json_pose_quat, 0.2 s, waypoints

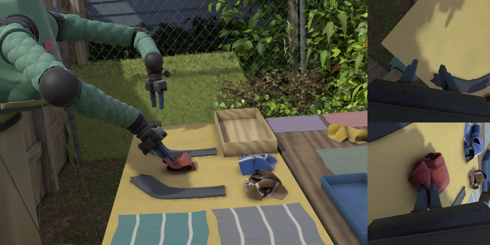R 641 -293 39, 64 -20 -74, 70 -24 67, 8. L 560 169 142, 0 1 -100, 64 -77 -1, 50. Base. Camera 821 -2072 679, -6 96 -27, 100 4 -8
{"right": {"position": [0.641, -0.293, 0.039], "rotation": [0.289, 0.757, 0.547, 0.213], "gripper": 0.008}, "left": {"position": [0.560, 0.169, 0.142], "rotation": [0.005, -0.940, -0.342, 0.001], "gripper": 0.050}, "base": [0.000, 0.000, 0.000]}

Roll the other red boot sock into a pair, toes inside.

{"right": {"position": [0.634, -0.292, 0.046], "rotation": [0.287, 0.753, 0.552, 0.214], "gripper": 0.006}}
